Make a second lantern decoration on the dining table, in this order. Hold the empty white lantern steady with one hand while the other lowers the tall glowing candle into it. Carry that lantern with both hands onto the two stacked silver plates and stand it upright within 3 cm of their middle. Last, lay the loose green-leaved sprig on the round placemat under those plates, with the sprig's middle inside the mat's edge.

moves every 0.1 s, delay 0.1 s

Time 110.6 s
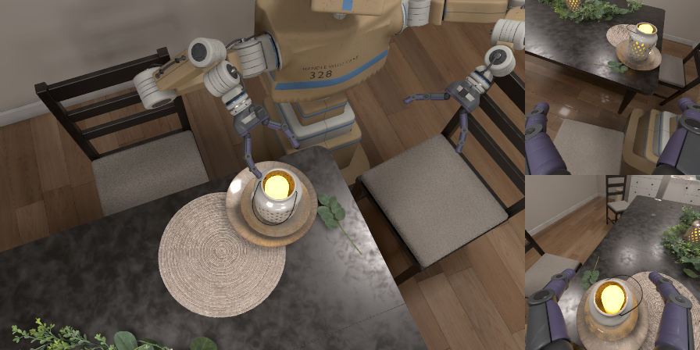C565 R509746375557553437426500433110t500436646i500563647e429741425 L616764407437561452433489574126t500597630i500404632e686737487

L501500501
L501497501500499500500
L500498502
R506500502501501500500t500504500i500495500
R523507502504506501500
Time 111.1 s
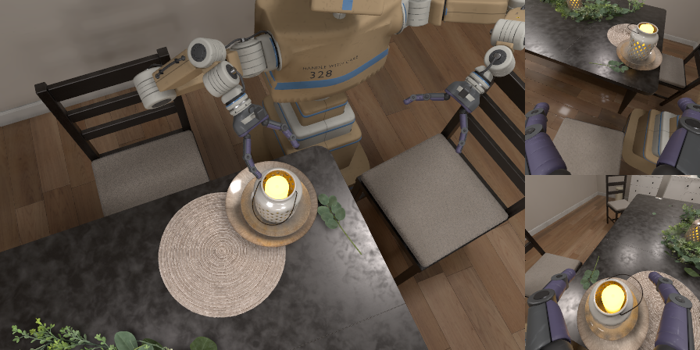C565 R509747375556554437425501434109t500437646i500562647e429740424 L616764407438562452433489573126t500597630i500404632e686737487

R541514503508511502500t500504500
R552517504510515502500t500503500i500495500e549441479
R553520506511517502500e561436486
R550525510512521502500t500502500e574436493
R545531515513524501500t500503500e584442502
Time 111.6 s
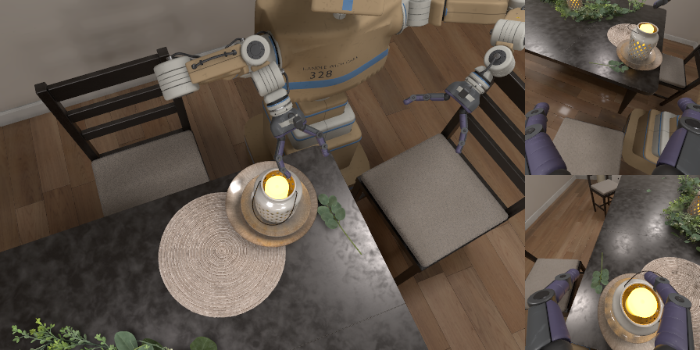C565 R533758377537567436410507457097t500442646i500556647e456712416 L616764407438562452433488573126t500597630i500404632e686737487

R536535519513528501500t500503501i500493501e586451513
R524537522512530501500t500500501i500499500e583464521
R514539524511531501500t500504501i500493501e576480518
R507540526510531500500t500500499i500503499e568492515
R502541527509532500500e562503510
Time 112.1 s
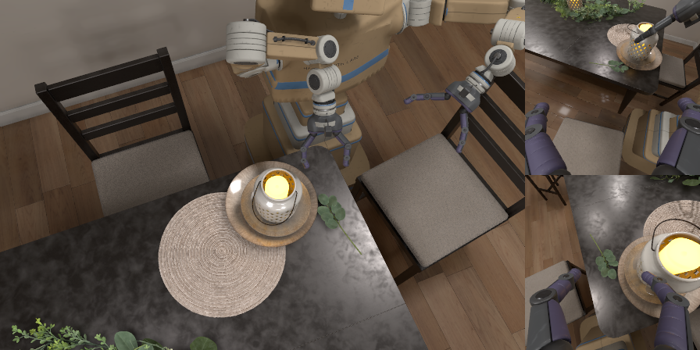C565 R544779388501581441401509510088t500446647i500551647e497696425 L616764407438562452433488573126t500597630i500404632e686737487

R499539526509532501500t500499499e554512502
R498539526509532501500i500502500
R497536524508529501500e537519495
R496531518507524500500e527516497
R494524511505519500500
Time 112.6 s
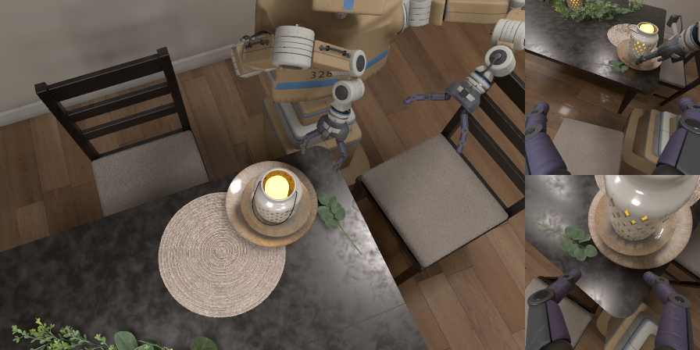C565 R543798400472587460420502560093t500445646i500555647e519703425 L616764407438562452433488573126t500597630i500404632e686737487

R493517505503514500500
R493512501502509500500
R493509498501506500500
R492508496500505499500
R492512495500504499500
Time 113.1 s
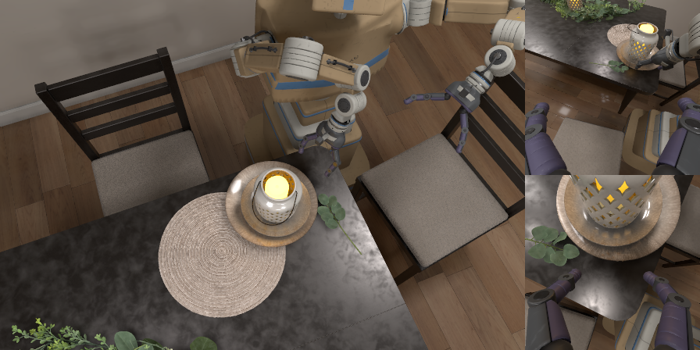C565 R540806401466588468432500573093t500445646i500555647e522708420 L616764407438562452433488573126t500597630i500404632e686737487

R492518496500503500500
R494525497500502500500
R496525498
R497515499
hold
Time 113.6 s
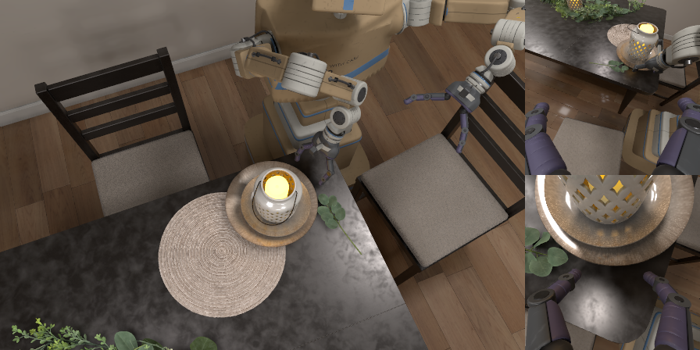C565 R537816399465588469434500575093t500445646i500555647e524715415 L616764407437562452433488573126t500597630i500404632e686737487

hold
hold
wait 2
R498499500
hold
hold
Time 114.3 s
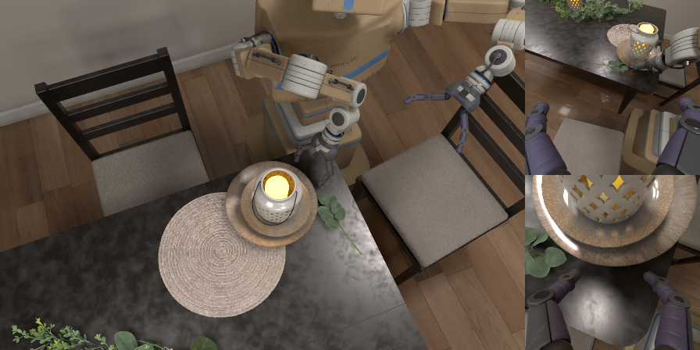C565 R537816399465589469434500575093t500445646i500555647e524715415 L616764407437562452433488573126t500597630i500404632e686737487

hold
R486499490
R474500480
R468500475501500499500
R465499473
R464499472501501499500t500501501i500498500
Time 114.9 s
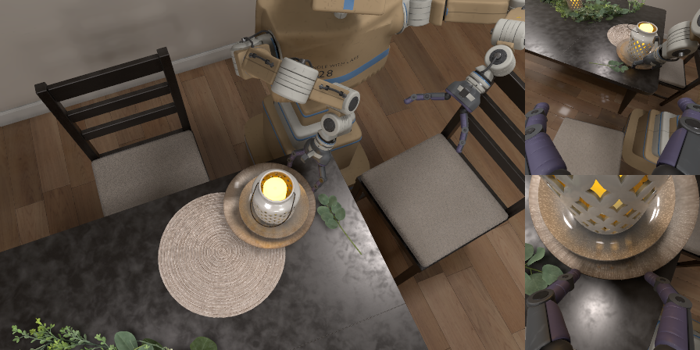C565 R529817391466589470434500575096t500444645i500557646e513714409 L616764407437561452433488573126t500597630i500404632e686737487

R464499473i500497500
R466500474500500499500t500502501
R467500474500500499500e464510486
R467500473t500503501i500497501e463512486
R465500472501501500500e466510491
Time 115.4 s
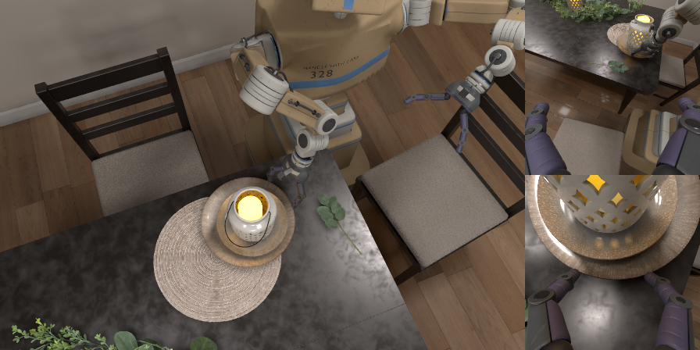C565 R513816378468591472434501575097t500443646i500557646e494716402 L616764407437561452433488573126t500597630i500404632e686737487

R465500472t500503500i500496501e468508494
R465500472500500499500t500504500e466514493
R465500473500500499500t500502500i500495501
R467500474t500505500i500491501
R471499477500501500500t500508501i500486501
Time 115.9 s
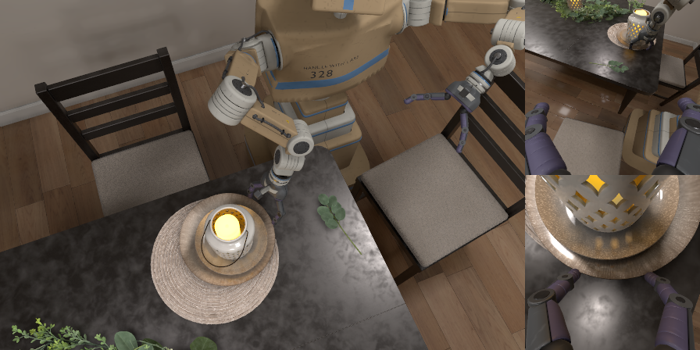C565 R497816365470592474434500575096t500443646i500556646e477721401 L616764407437561452433488573126t500597630i500404632e686737487

R476500481t500509501i500485501e484510498
R482500486t500507501i500488501e487511497
R486499490t500504501i500493501e490509498
R492496494t500501500i500497500
R496493498500500500500t500501500i500499500
